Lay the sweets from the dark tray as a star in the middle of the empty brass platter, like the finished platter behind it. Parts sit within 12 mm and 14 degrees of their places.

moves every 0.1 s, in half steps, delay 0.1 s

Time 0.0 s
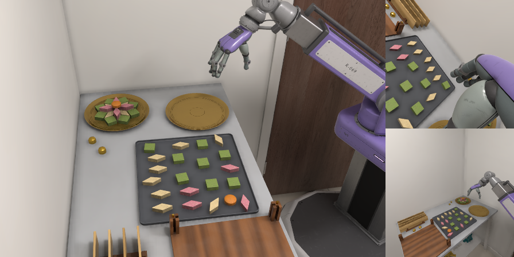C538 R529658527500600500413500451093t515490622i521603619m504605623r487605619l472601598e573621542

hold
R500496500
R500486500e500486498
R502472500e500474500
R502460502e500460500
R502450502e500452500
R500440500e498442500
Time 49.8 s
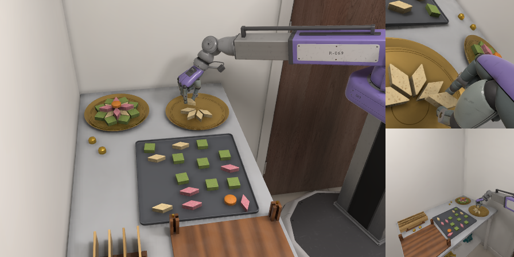C538 R496723582500600500416500446003t515531622i515565623m507532571r492528565l483531557e541669591

R504522500
R502526500
R500524500
R500518500
R502510500
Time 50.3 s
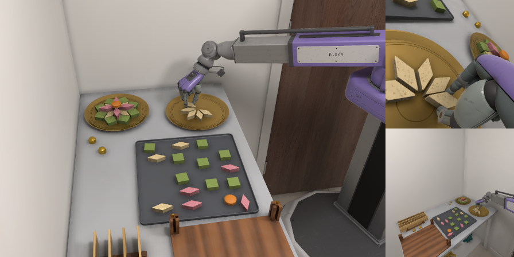C538 R497729582500600500417500445003t515531622i515565623m507532571r492528565l483531557e540674591

hold
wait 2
Rt501504499i501495499
R500498500498500500500t500499500i500499500r500499500
Ri500501500r500499500
Ri500501500r500501500
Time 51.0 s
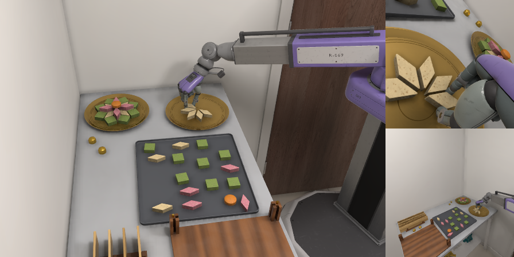C538 R497730582500600499417500445005t515529622i515566623m507532571r492528565l483531557e540674592

Rt500499500i500501500r500501500
R500496498i500501500
R500486498t500496500i500505500
R500474496502500500500i500504500r500500499
R499462484502498500500t500496500m500501503r500500503l500500502
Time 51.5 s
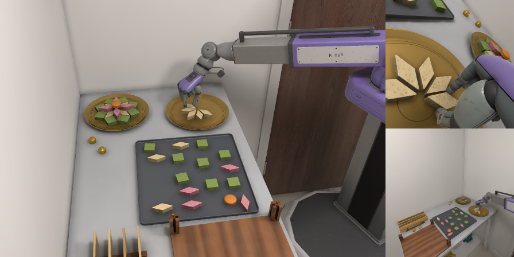C538 R497728582500600499416500445009t515527622i515570623m507532571r492528566l483531557e540672591

R497456466500494500500t500497500m500499507r499501505l499500508
R492462437500490500500m500502510r499501505l499500506
R486472412500486500500m500502506l500500506
R484486394500482500500i500501500m499502504r500501503l500501506
R482492388500480500500m499501503r500501503l500501506
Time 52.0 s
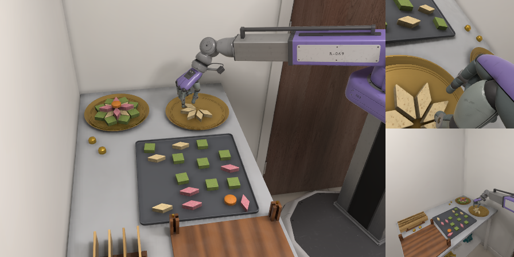C538 R494720568500600500421500439014t515523622i515572623m507534580r491529572l482530564e537665578

R481496384498480500500m500501503r500501503
R481498386498482500500m500501503r500501503
R481498386498482502500m500501503r500501503l500501502
R483498384500482502500m500501503l500501502
R483498386500482500500m500501503l500501502
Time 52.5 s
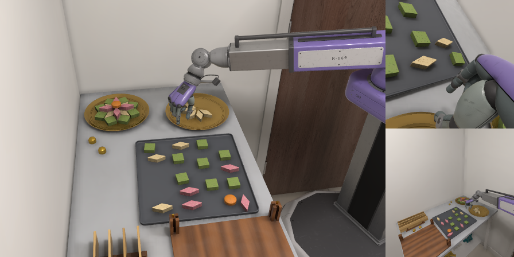C538 R489720540500600500432500427015t515523622i515573623m507535584r492531578l482532569e530665556

R483498386498480500500m500501502
R481498384498480500500
R483500386498482500500
R483500384500482500500
R482498388498482502500
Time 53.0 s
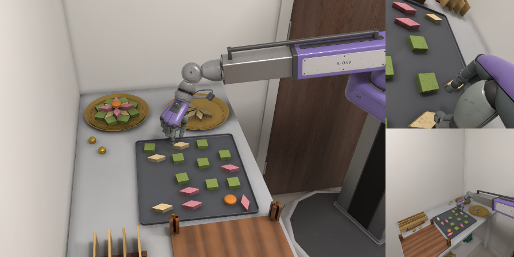C538 R485720514500600500444501417016t515523622i515573623m507536587r492531578l482532570e523665538

R480496388498482502500
R481498386498480500500
R483498384500480500500
R483498386500482500500
R482498388498482502500
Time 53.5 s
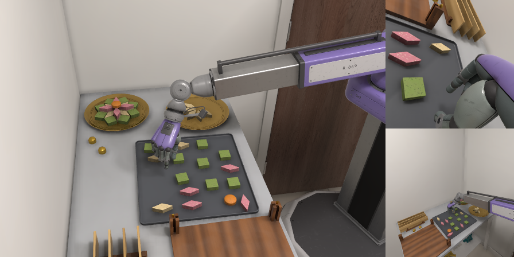C538 R480720482500600501460501409016t515523622i515573623m507536587r492531579l482532570e511666510

R482500388498482502500
R485502398498482500500
R486504410498486500500
R488504433498488500500
R492504453500492502500
